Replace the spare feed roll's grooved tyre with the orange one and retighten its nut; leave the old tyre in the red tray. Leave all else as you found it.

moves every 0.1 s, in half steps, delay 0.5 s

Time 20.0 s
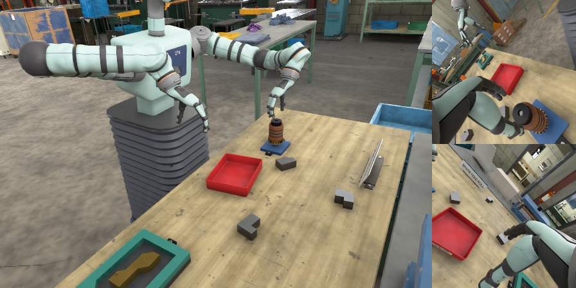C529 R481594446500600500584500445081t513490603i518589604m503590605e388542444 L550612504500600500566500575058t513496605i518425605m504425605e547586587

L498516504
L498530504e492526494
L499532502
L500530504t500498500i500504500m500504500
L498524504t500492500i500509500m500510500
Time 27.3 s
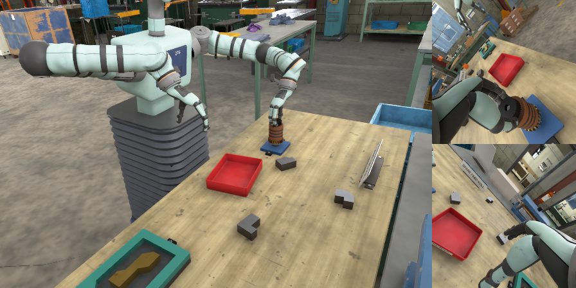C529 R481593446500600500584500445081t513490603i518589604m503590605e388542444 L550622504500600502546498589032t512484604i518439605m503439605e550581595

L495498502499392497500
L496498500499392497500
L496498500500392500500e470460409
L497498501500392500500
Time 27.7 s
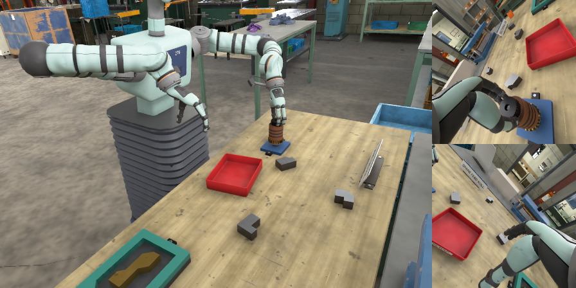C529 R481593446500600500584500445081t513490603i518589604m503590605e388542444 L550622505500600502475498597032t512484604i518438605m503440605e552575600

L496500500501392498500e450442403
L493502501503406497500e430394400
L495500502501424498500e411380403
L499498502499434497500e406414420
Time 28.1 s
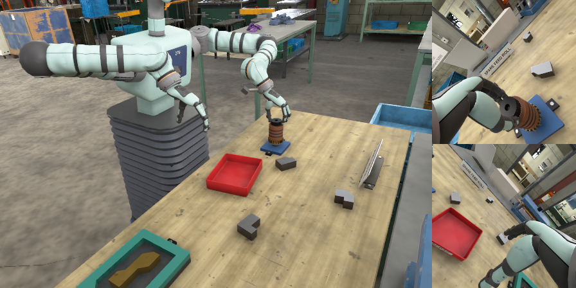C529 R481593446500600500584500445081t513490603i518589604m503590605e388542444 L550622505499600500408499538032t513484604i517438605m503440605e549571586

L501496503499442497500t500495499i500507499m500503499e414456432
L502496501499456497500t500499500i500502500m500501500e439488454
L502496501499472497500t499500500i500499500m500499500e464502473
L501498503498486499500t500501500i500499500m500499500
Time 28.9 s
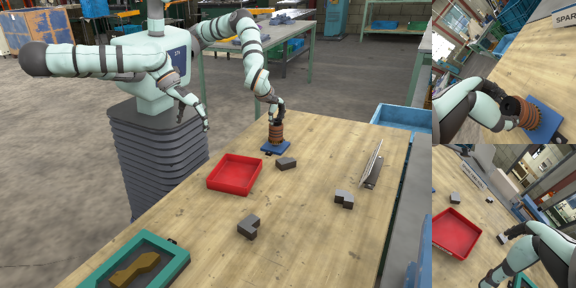C529 R481593446500600500584500445081t513490603i518589604m503590605e388542444 L549622505499600501431500428033t514483604i517437605m503439605e521542552

Li500498500
L500496504
hold
hold
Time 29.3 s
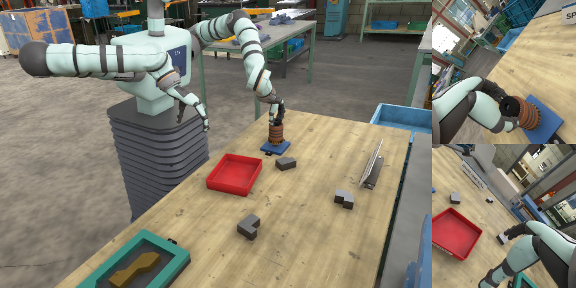C529 R481593446500600500584500445081t513490603i518589604m503590605e388542444 L550622504499600500436499424037t513486604i518435605m503436605e520542550

L500498504500546500500e524484525
L500498504498592499500
L498496504498606499500
L498496504500606500500
L499496502500606500500
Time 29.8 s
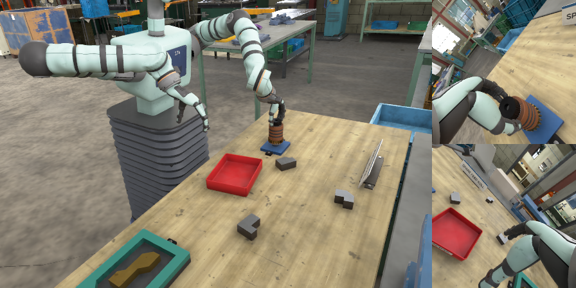C529 R481593446500600500584500445081t513490603i518589604m503590605e388542444 L550622505499600500436500424046t513490604i518431605m503431605e520542550

L500498500497606501500
L501498503497606501500
L502498505500606500500
L503498503500604500500
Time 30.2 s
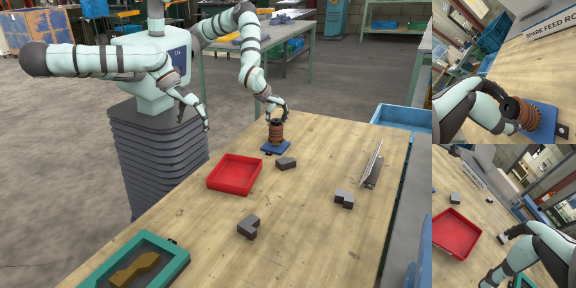C529 R481593446500600500584500445081t513490603i518589604m503590605e388542444 L550622505500600500405500469046t513490604i518431605m503431605e527535559

L501498503499600502500e526518555
L501498503499588502500
L504498502497574501500e517528527
L504498500497570501500e530574537
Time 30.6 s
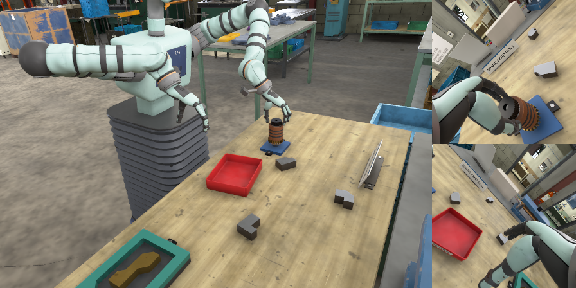C529 R481593446500600500584500445081t513490603i518589604m503590605e388542444 L549622504500600500413499549046t513490604i518431605m503431605e540536577

L504498502500582500500e533618534
L504498506500598500500
L501500507499606502500
L497496501497610501500t499497500i500502500m500502500
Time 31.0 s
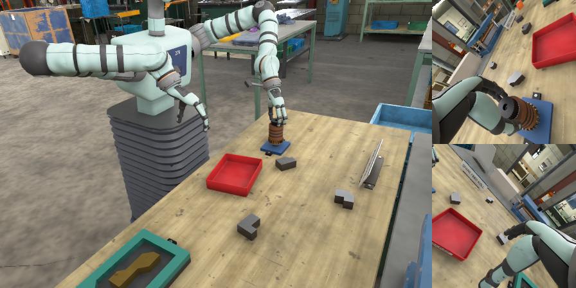C529 R481593446500600500584500445081t513490603i518589604m503590605e388542444 L549622505500600502470498596046t513490604i518431605m503431605e546539590

L496496498497610501500t499494500i500507500m500507500e469566410
L496498500500604500500i500510500m500510500e453560393
L497500503501578498500t500495500i500505500m500505500e454538409
L496500505502542496500t500496500i500499500m500504500
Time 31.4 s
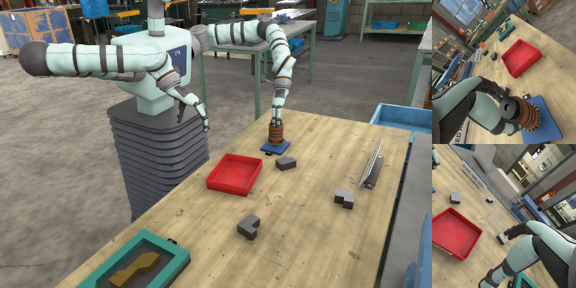C529 R481593446500600500584500445081t513490603i518589604m503590605e388542444 L550622505501600502523498597046t513490604i518431605m503431605e552559596

L498500506503482497500t500497500i500502500m501500500e501528509
L500498504503426499500t501492499i500506499m501502499
L502498505500398500500t502487498i500509498m500503499
L500498504500392500500t502488498m500504499
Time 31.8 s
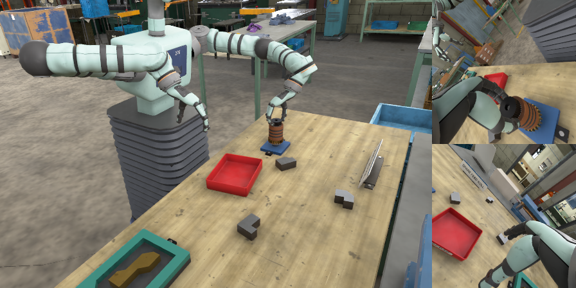C529 R481593446500600500584500445081t513490603i518589604m503590605e388541444 L550622504499600499592501540037t512486604i518436605m503437605e546574579

L498498504500392500500t502490498
L498498504498392499500m500505499
L497498503498392499500
L497498503498392499500
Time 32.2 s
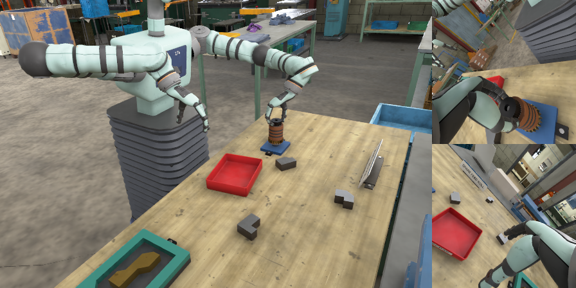C529 R481593446500600500584500445081t513490603i518589604m503590605e388542444 L550622504500600501588500548034t512485604i518438605m504439605e546580581

L497498503497392501500e502482490
L497498503497392501500
L497498503498392499500
L497498503501392498500
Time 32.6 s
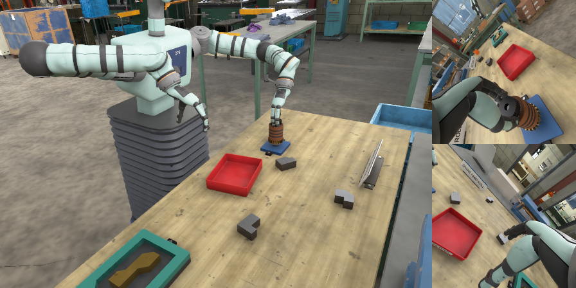C529 R481593446500600500584500445081t513490603i518589604m503590605e388542444 L550622505500600501524498597033t512483604i518438605m503439605e551579599

L497498501501392498500
L497498501501392498500e468458408
L497498501501392498500
L497498501501394498500e450438404
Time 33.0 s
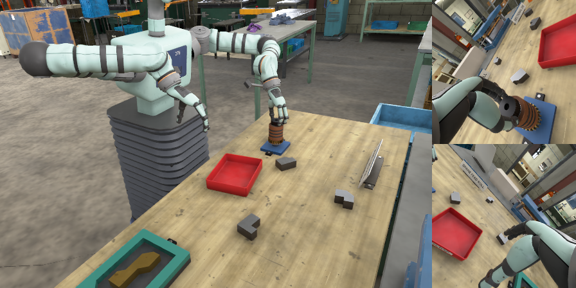C529 R481593446500600500584500445081t513490603i518589604m503590605e388542444 L550622505499600501445499584032t512483604i518438605m503439605e552574598

L495500502501408498500e429394402
L497500503501426498500e411382409
L500496504499434497500e405418418
L501496503499442497500t500495499i500505499m500502499e419464435
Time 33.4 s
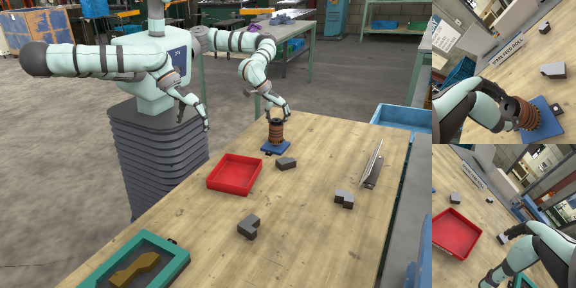C529 R481593446500600500584500445081t513490603i518589604m503590605e388542444 L550622505499600500401499516032t513484604i518438605m503439605e547567580

L502496501499458497500t499499500i500501500m500501500e443492456
L501496503498474499500t499501500i500499500m500499500e464500472
L501496503498488499500t500501500i500498500m500498500
L501496503t500501500i500498500m500498500
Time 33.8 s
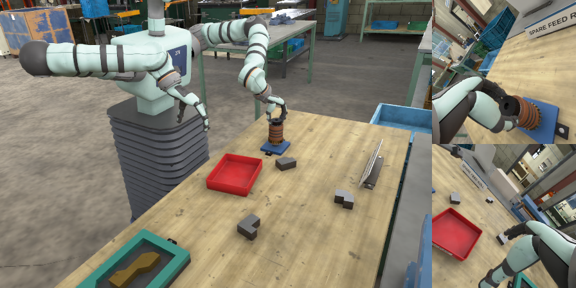C529 R481593446500600500584500445081t513490603i518589604m503590605e388542444 L550622505499600501414499450032t513483604i518437605m503439605e533547561

Lt500502500i500497500m500497500
Lt501505500i500496500m500494500
hold
L500498504500516500500t500503500
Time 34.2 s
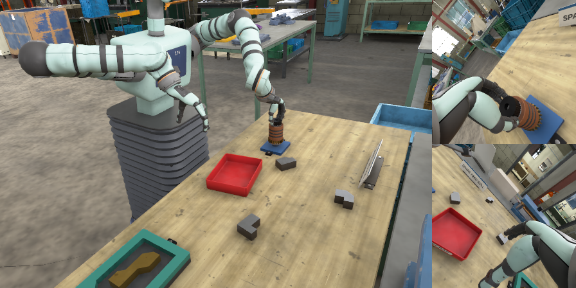C529 R481593446500600500584500445081t513490603i518589604m503590605e388542444 L550622505500600500433500426034t513484604i518437605m503438605e520541551

L500498504500558500500e530480532
L501496503500594500500
L499494502498606499500
L498496504498606499500
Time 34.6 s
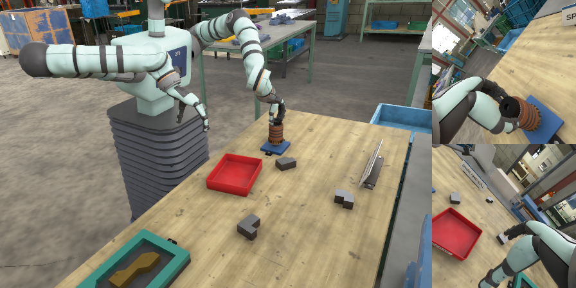C529 R481593446500600500584500445081t513490603i518589604m503590605e388542444 L550622505500600500435500424039t512486604i518434605m503436605e519541550

L499496502499606502500
L499498502499606502500
L501498503498608499500
L500498504498606499500
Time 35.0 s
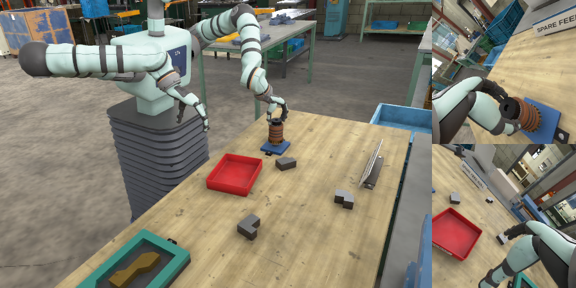C529 R481593446500600500584500445081t513490603i518589604m503590605e388541444 L550622505500600500411500455046t513490604i518432605m503431605e525537557

L500498504499604502500
L500498504501598503500
L503498503499584502500
L504498500497572501500
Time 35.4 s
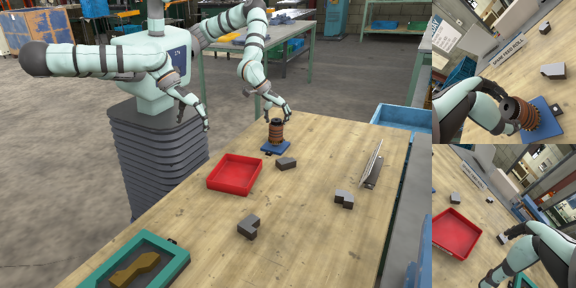C529 R481593446500600500584500445081t513490603i518589604m503590605e388542444 L550622505500600500407499536046t513490604i518431605m503431605e538535574

L503498499498572499500e531588535
L504498502500586500500
L504498506499600502500
L500498504497608501500
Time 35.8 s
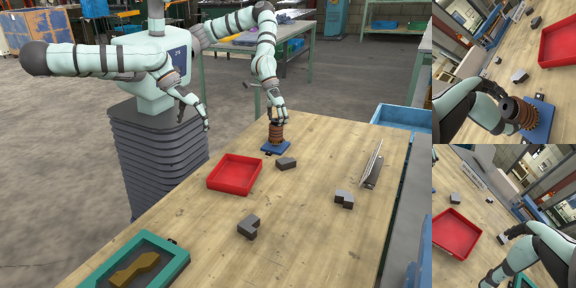C529 R481593446500600500584500445081t513490603i518589604m503590605e388542444 L549622505500600502461498592046t513490604i518431605m503431605e546539589

L497496501497610501500t500496500i499504500m500503500e481572427
L494496499500608500500t500494500i499505500m500509500e466566403
L496498500500600500500i500505500m500510500e450554394
L497500503501568498500t500496500i500505500m500505500
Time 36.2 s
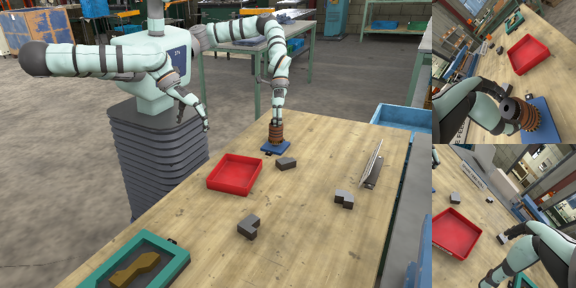C529 R481593446500600500584500445081t513490603i518589604m503590605e388541444 L550622504501600502519498598046t513490604i518431605m503431605e551555596

Lt500497500i500504500m501500500e477518462
L498498504503464499500t500501500i500499500m501500500e508534527
L500498504503414499500t500496500i500501500m500502500
L500496504501396498500t501491499i500504499m500504499
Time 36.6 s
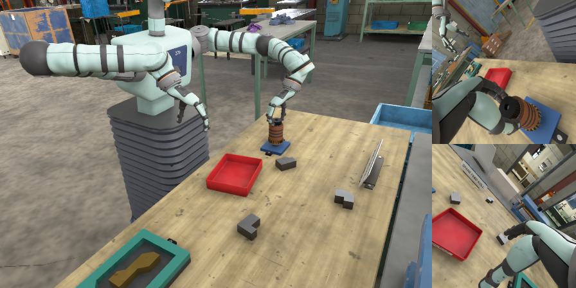C529 R481593446500600500584500445081t513490603i518589604m503590605e388542444 L550621505500600500586500552040t513487604i518434605m503434605e548572583

L500496504498392499500t501488498i500508499m500505499
L499498502498390499500m500506498
L499498502498390499500
L498498504498392499500e510474533
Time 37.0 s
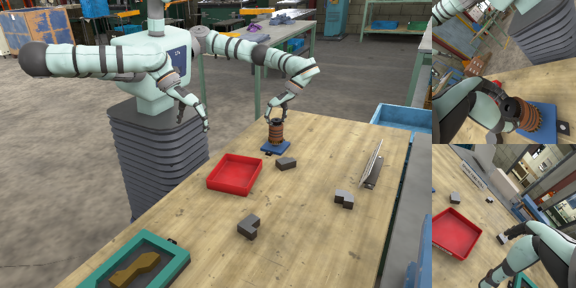C529 R481594446500600500584500445081t513490603i518589604m503590605e388542444 L550622504499600500593500536036t513486604i518437605m504438605e544579577

L498498504497394501500
L498498504497392501500
L498496504500392500500
L497498501500392500500
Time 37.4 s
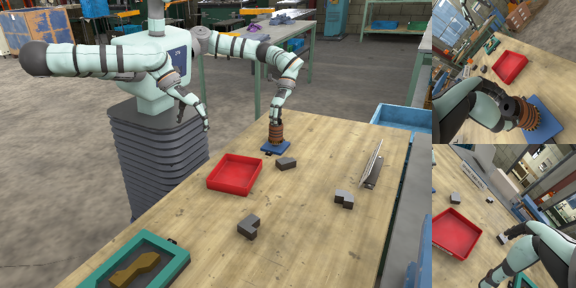C529 R481593446500600500584500445081t513490603i518589604m503590605e388542444 L550622505500600501547499588033t513483604i518437605m503438606e551580597

L499498502501392498500
L498498504501394498500
L498498504501394498500e466454407
L499498502501392498500
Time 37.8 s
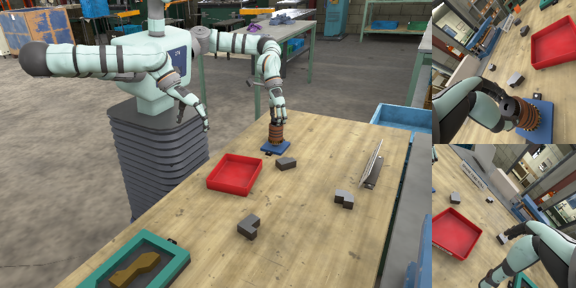C529 R481593446500600500584500445081t513490603i518589604m503590605e388542444 L550622505499600501457499590033t513483604i518438605m503438605e552575600

L495500502503398499500e443424404
L494500504502416501500e423384406
L498498506500430500500t499491499e409392413
L500496504501436498500t498492499e405436422
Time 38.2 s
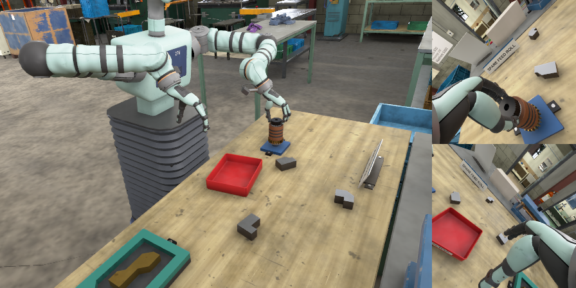C529 R481593446500600500584500445081t513490603i518589604m503590605e388542444 L550622505499600500408499539033t514483604i518438605m503439605e549570584

L501496503498448499500t499496500i499503500m500502500e427474442
L501496503498464499500t500499500i500499500m500499500e451496462
L500496504500480500500t501500500i500498500m500499500
Lt501500500i500497500m500498500
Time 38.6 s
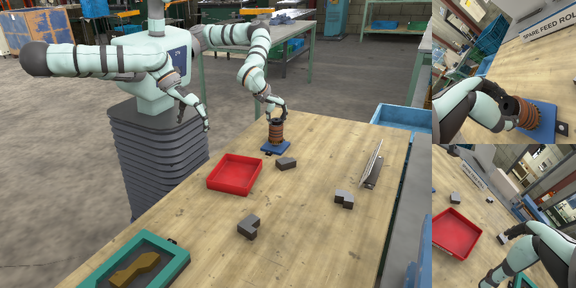C529 R481593446500600500584500445081t513490603i518589604m503590605e388542444 L550622505499600501410499457032t514483604i519437605m503438605e536551564

Lt501501500i500497500m500497500
L498498504t501502500i500496500m500496500
Lt500505500i500496500m500495500
hold
